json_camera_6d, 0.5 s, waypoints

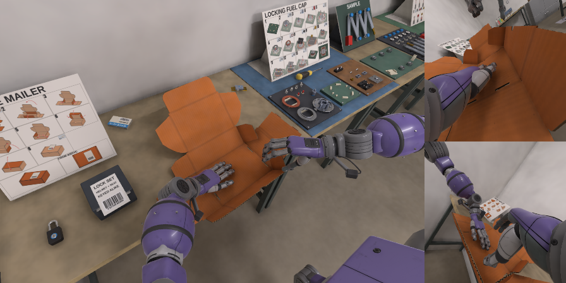R 196 66 703, -57 48 67, -82 -44 -38, 70, tips 15 5 125, 21 89 125, 4 89 125, -13 90 121. L 1 174 809, 10 50 86, -68 67 -31, 30, tips 55 -104 74, 27 -143 97, 4 -154 101, -18 -145 97. Base. Camera 1520, 3 -64 -77
{"right": {"position": [0.196, 0.066, 0.703], "rotation": [-0.110, 0.761, -0.639, -0.816, -0.436, -0.378], "gripper": 0.070, "thumb": [0.015, 0.005, 0.125], "index": [0.021, 0.089, 0.125], "middle": [0.004, 0.089, 0.125], "ring": [-0.013, 0.090, 0.121]}, "left": {"position": [0.001, 0.174, 0.809], "rotation": [0.728, 0.552, -0.405, -0.677, 0.669, -0.305], "gripper": 0.030, "thumb": [0.055, -0.104, 0.074], "index": [0.027, -0.143, 0.097], "middle": [0.004, -0.154, 0.101], "ring": [-0.018, -0.145, 0.097]}, "base": [0.000, 0.000, 0.000]}

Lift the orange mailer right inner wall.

{"right": {"position": [0.172, 0.099, 0.752], "rotation": [-0.418, 0.684, -0.597, -0.757, -0.626, -0.187], "gripper": 0.083, "thumb": [0.015, -0.002, 0.125], "index": [0.021, 0.096, 0.125], "middle": [0.004, 0.096, 0.125], "ring": [-0.013, 0.096, 0.121]}, "left": {"position": [-0.001, 0.188, 0.815], "rotation": [0.725, 0.546, -0.419, -0.686, 0.628, -0.368], "gripper": 0.015, "thumb": [0.055, -0.104, 0.074], "index": [0.027, -0.142, 0.099], "middle": [0.005, -0.126, 0.123], "ring": [-0.018, -0.145, 0.097]}, "base": [0.000, 0.000, 0.000]}
